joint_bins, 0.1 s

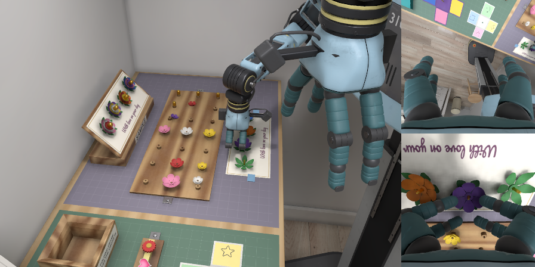R joints -24 49 -15 125 -146 83 145, 275 -280 6, 0 0 -100, 35 94 0, 29, tips 19 -22 109, 19 23 110, -19 17 107, -19 -17 107. L joints 140 63 -105 124 -54 103 -28, 330 220 440, 0 0 -100, 0 -100 0, 112, tips 19 66 131, 19 -66 131, -19 -66 131, -19 66 131. Torso joints 787. Base. Camera 534 523 715, -15 -77 -62, -98 20 -2

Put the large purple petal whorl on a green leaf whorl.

128 128 128 128 128 128 128 32 128 126 128 128 130 129 128 128 128 128 128 128 128 128 128 128 128 128 128 255 128 128 128 128 128 128 128 128 128 128 128 128 128 128 128 128
